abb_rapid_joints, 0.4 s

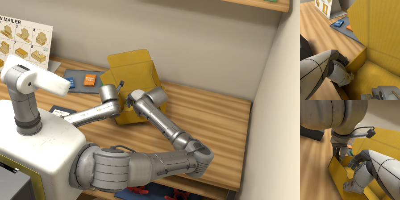R joints 52 37 -61 99 55 -44 5, 676 -9 905, 14 13 -98, 45 88 18, 52, tips 13 18 134, 25 86 135, 6 87 135, -11 86 132. L joints 34 11 -39 89 4 -99 139, 685 83 838, 39 -41 -82, -14 -91 39, 6, tips 18 -48 131, 24 -73 136, 6 -66 135, -11 -60 129. Torso joints 767. Base. Camera -460 -587 2111, 68 30 -67, 45 -89 6
T_ROB_R: MoveAbsJ [51.9,37.0,-60.6,99.1,55.4,-44.4,4.6], vmax, fine, tool0;
T_ROB_R: g_MoveTo 51.5;
T_ROB_R: Set_thumb [13.3,18.4,133.7];
T_ROB_R: Set_index [25.0,85.7,135.5];
T_ROB_R: Set_middle [6.5,86.5,135.3];
T_ROB_R: Set_ring [-11.0,85.8,131.7];
T_ROB_L: MoveAbsJ [33.6,10.6,-39.1,89.3,4.0,-99.2,139.5], vmax, fine, tool0;
T_ROB_L: g_MoveTo 5.7;
T_ROB_L: Set_thumb [18.3,-47.5,130.9];
T_ROB_L: Set_index [24.2,-72.9,136.2];
T_ROB_L: Set_middle [5.9,-66.0,134.7];
T_ROB_L: Set_ring [-10.8,-59.8,129.4];
Set_torso [766.5];
Set_base [0.0,0.0,0.0];

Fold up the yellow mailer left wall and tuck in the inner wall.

T_ROB_R: MoveAbsJ [48.0,38.6,-57.0,105.1,49.6,-53.0,22.1], vmax, fine, tool0;
T_ROB_R: g_MoveTo 49.5;
T_ROB_R: Set_thumb [12.8,21.4,133.6];
T_ROB_R: Set_index [24.9,82.2,135.5];
T_ROB_R: Set_middle [6.5,84.6,135.3];
T_ROB_R: Set_ring [-11.0,85.0,131.7];
T_ROB_L: MoveAbsJ [34.2,10.5,-42.0,88.1,0.8,-99.8,139.6], vmax, fine, tool0;
T_ROB_L: g_MoveTo 0.0;
T_ROB_L: Set_thumb [20.4,-67.8,120.8];
T_ROB_L: Set_index [22.9,-55.1,131.1];
T_ROB_L: Set_middle [5.8,-59.1,131.6];
T_ROB_L: Set_ring [-10.8,-59.7,129.3];
Set_base [0.0,0.2,0.0];
